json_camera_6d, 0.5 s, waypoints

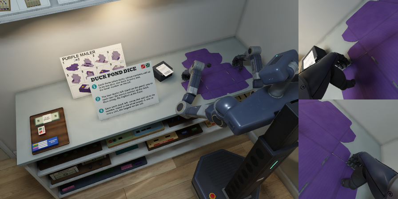R 681 -247 1838, 7 73 68, -34 -62 71, 51, tips 15 15 124, 20 82 125, 4 79 125, -12 80 122, -28 81 109. L 303 -136 1752, 7 73 68, 35 62 -70, 51, tips 15 -15 125, 20 -83 125, 4 -79 125, -12 -80 122, -28 -81 109. Base. Camera 1290, -1 -64 -77
{"right": {"position": [0.681, -0.247, 1.838], "rotation": [-0.940, 0.274, -0.205, -0.336, -0.622, 0.707], "gripper": 0.051, "thumb": [0.015, 0.015, 0.124], "index": [0.020, 0.082, 0.125], "middle": [0.004, 0.079, 0.125], "ring": [-0.012, 0.080, 0.122], "little": [-0.028, 0.081, 0.109]}, "left": {"position": [0.303, -0.136, 1.752], "rotation": [0.935, -0.283, 0.216, 0.350, 0.618, -0.704], "gripper": 0.051, "thumb": [0.015, -0.015, 0.125], "index": [0.020, -0.083, 0.125], "middle": [0.004, -0.079, 0.125], "ring": [-0.012, -0.080, 0.122], "little": [-0.028, -0.081, 0.109]}, "base": [0.000, 0.000, 0.000]}

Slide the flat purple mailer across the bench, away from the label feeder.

{"right": {"position": [0.693, -0.183, 1.795], "rotation": [-0.938, 0.276, -0.209, -0.339, -0.600, 0.725], "gripper": 0.049, "thumb": [0.015, 0.014, 0.125], "index": [0.022, 0.076, 0.126], "middle": [0.004, 0.079, 0.125], "ring": [-0.012, 0.079, 0.122], "little": [-0.028, 0.081, 0.109]}, "left": {"position": [0.322, -0.073, 1.711], "rotation": [0.934, -0.282, 0.218, 0.348, 0.596, -0.723], "gripper": 0.048, "thumb": [0.015, -0.014, 0.125], "index": [0.022, -0.075, 0.126], "middle": [0.004, -0.079, 0.125], "ring": [-0.012, -0.080, 0.122], "little": [-0.028, -0.081, 0.109]}, "base": [0.000, 0.000, 0.000]}
